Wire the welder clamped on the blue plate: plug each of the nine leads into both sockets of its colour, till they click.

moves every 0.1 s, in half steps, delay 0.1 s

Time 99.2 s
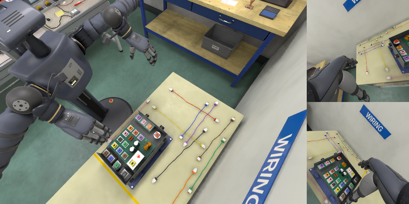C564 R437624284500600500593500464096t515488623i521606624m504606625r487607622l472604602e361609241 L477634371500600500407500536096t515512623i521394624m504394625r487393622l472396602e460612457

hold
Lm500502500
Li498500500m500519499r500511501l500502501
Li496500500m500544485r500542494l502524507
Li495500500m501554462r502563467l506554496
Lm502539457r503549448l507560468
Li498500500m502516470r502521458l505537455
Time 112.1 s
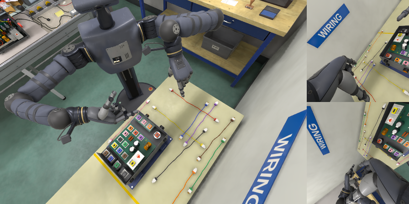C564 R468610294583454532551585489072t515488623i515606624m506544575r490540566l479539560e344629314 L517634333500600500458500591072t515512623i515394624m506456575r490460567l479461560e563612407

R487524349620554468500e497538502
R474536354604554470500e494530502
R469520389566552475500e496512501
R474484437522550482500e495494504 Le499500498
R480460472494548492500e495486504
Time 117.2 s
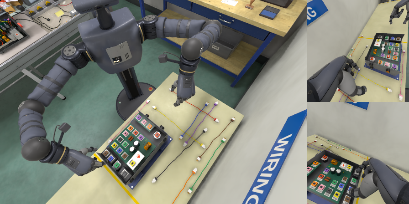C564 R432653261523594526575500434039t515509625i515582625m506544573r490540565l479539559e348640312 L514642320469594517494481598039t515491625i515418625m506456573r490460565l479461559e563625400

L491524464508524524500
Rt500499500 L494524465508524524500t500501500
L494524465507524527500
L494524465507524527500
L494524465508524524500
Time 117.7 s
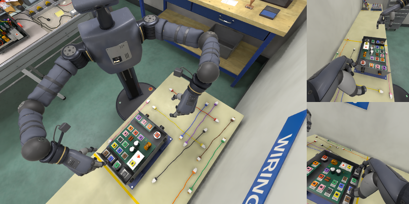C564 R432653261523594526575500434040t515509625i515584625m506544574r490540566l478539559e348640312 L511649311453582533522475594040t515491625i515416625m506456574r490460566l479461560e558633388

L494522467508522521500
R497498500 L493520473506520518500
L494512482502514513500
L497506490503508508500
R501500502
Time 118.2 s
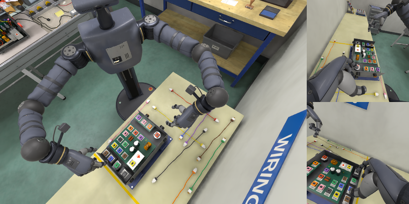C564 R432653261523594526575500434040t515509625i515584625m506544574r490540566l478539559e347640312 L510653304447571546543476587040t515491625i515416625m506456574r490460566l479461560e550637378

L500500500
hold
hold
hold
B500500495
B500500481
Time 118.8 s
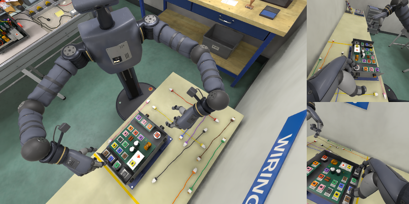C564 R432653261523594526575500434040t515509625i515584625m506544574r490540566l478539559e347640313 L509653303447571547544476587040t515491625i515416625m506456574r490460566l479461560e549637377

L497500500 B500500464
R493500500 B500500456
L492498499 B500500461
B500500477
L507500503
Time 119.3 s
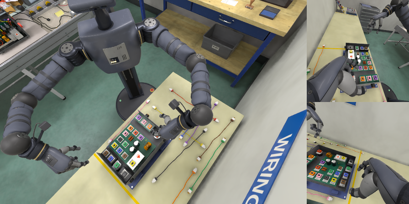C564 R409653262527594523566499425040t515509625i515584625m506544574r490540566l478539559e333640324 L491653294454571553554475580040t515491625i515416625m506456574r490460566l479461560e542637362

R511498502501498502500
hold
hold
hold
hold
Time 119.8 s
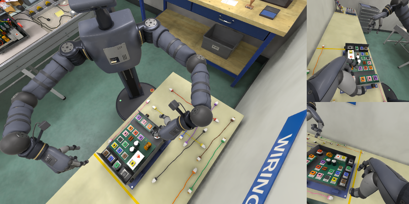C564 R411653262526594523567500425040t515509625i515584625m506544574r490540566l478539559e334640324 L493653294453571553554475580040t515491625i515416625m506456574r490460566l479461560e543637362

hold
Li500501500
L499500506499498498500t500496500i500505500
L494498512499494496500
L494496522499490491500
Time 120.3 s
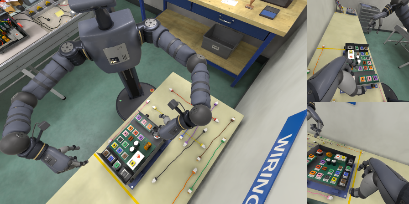C564 R411653262526594523567500425040t515509625i515584625m506544574r490540566l478539559e334640324 L493653295453572552552475582035t515488625i515420625m506456574r490460566l479461560e544637364

L492496533498486487500i500502500
L487496547497480482500t500494499i500507499m500500498r500500498l500500499
L484496556498476480500t500500499i500502500m500501500r500500499l501500500
L482494560496474478500t500501500i499498500m500500501r500500501
L482494560496474478500t500502500i500496500m500500501r500500501
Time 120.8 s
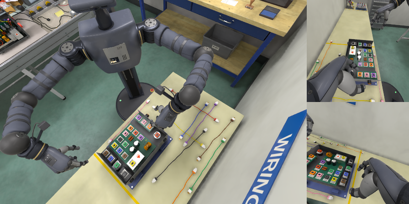C564 R411653262526594523567500425040t515509625i515584625m506544574r490540566l478539559e334640324 L489653308457581541531470590031t515486624i515423625m506457574r490460566l479461559e555635375

L480494558495474476500
L480496558497472475500i500499500e521466532
L480494561498472477500e512462523
L480494561498474477500e507464517
L479496560498474477500e499466506
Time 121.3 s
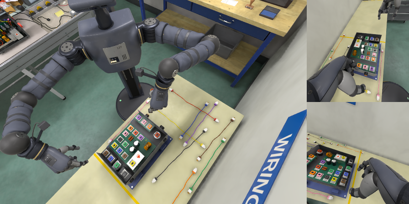C564 R411653262526594523567500425040t515509625i515584625m506544574r490540566l478539559e334640324 L485652324468591528500471596032t515486624i515421625m506456574r490460566l479461560e559626383

L478494558498474477500e493460497
L479494560498474477500
L479496560497474475500
L479498557498474477500
L480504554498474477500
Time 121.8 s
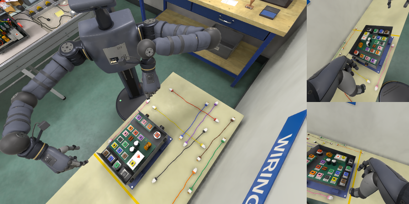C564 R411653262526594523567500425040t515509625i515584625m506544574r490540566l478539559e334640324 L480651339483597518470477593032t515486624i515421625m506456574r490460566l479461560e555615380

L482520547496474478500e465452471
L485536541498476480500e459442478
L488558531499480481500e455442478
L492576523498480484500e450468465
L493590515498482484500e445488451
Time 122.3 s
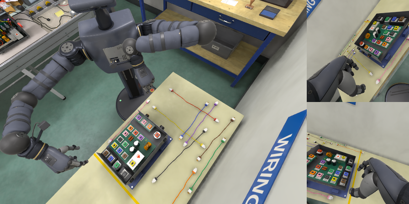C564 R411653262526594523567500425040t515509625i515584625m506544574r490540566l478539559e334640324 L476663349498599513447488584032t515486624i515421625m506456574r490460566l479461560e544602372

L495598511498482484500e436498442
L495602511497482485500e430520434
L494600512497482485500e430544430
L494598512498484487500e432558436
L494594509498484487500
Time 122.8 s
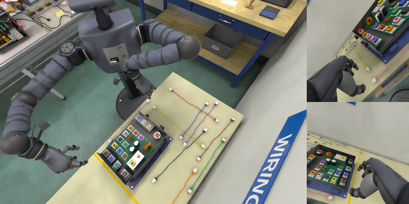C564 R411653262526594523567500425040t515509625i515584625m506544574r490540566l478539559e334640324 L475691352511599512433498574032t515486624i515421625m506456574r490460566l479461560e525610355

L496582508498486487500
L497564507497488490500
L499542506498492494500
L498526504500496497500
L500512503
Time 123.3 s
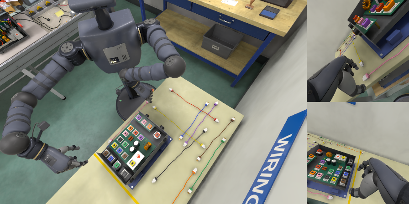C564 R411653262526594523567500425040t515509625i515584625m506544574r490540566l478539559e334640324 L475706354518598512427505568032t515486624i515421625m506456574r490460566l479461560e515622347

hold
hold
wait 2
L500504500t500491500i500508500
L502510499499498498500t500488500i500512500
L503518500t500489500i500512500
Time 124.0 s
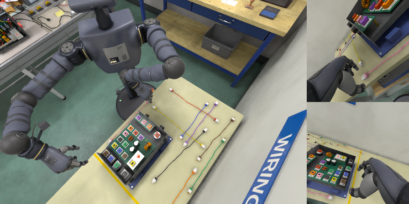C564 R411653262526594523567500425040t515509625i515584625m506544574r490540566l478539559e334640324 L475708354518598512426505567022t515479624i515427625m506457574r490460566l479461560e514623347

L503524500t500490500i500512500
L503524500t500491500i501511500
L500520500t500491500i501505500
L500514500t500498500i501504500
L500508500i500504499
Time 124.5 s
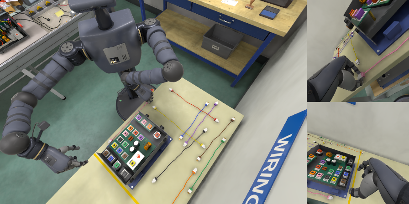C564 R411653262526594523567500425040t515509625i515584625m506544574r490540566l478539559e334640324 L475713354518598512426506567005t514467624i516439626m506457574r490460566l479461560e513627346

Lt502497498i501509497m500500498r500500498l500500498
Lt503493498i502513496m500500497r500500497
Lt503492498m500500497r500500497l500500497
Lt503491498m500500497r500500497
Lm500500497r500500497l501500498
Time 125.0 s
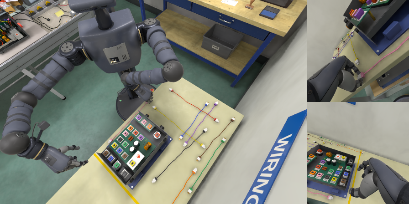C564 R411653262526594523567500425040t515509625i515584625m506544574r490540566l478539559e334640324 L475713354518598512426506567004t514468624i516442625m506456571r490460563l479461557e514627346

Lm500500497r500500497l501499498
hold
Lm500500497r500499497l500500498
hold
Lm500500497r500499497l500500498
R503500500
R509500506 L501502502t504491498m500500497r499499498l500499498
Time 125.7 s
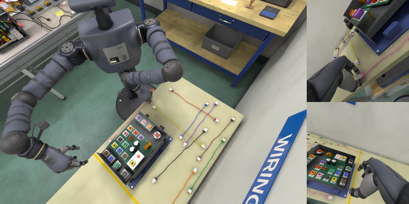C564 R411653262526594523567500425040t515509625i515584625m506544574r490540566l478539559e334640324 L475713354518598512426506567004t514468624i516442625m506456565r490459557l479460552e514627346

R520502510500498500500 L500496500
R537504520498496501500 L500484497e498480501
R554506530497496502500 L498472494498502501500t502490497i501510496m500499499r500498500l500499499
R567508538497496502500 L494462492498506501500
R576508544498494504500 L492454486498508501500
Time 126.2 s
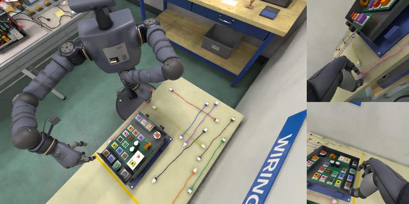C564 R423654269524594522569500427040t515509625i515584625m506544574r490540566l478539559e337640322 L475708352518598511427506568005t516468624i516442625m507455562r490457556l478458551e514622347

R579508544498494504500 L490444480497512502500
R580508546497494502500 L488436474496514501500
R578510547497494502500 L485428469496516501500
R577508545497494502500e542496480 L481420467495518504500
R571506540498494501500e539492482 L479414461495522504500
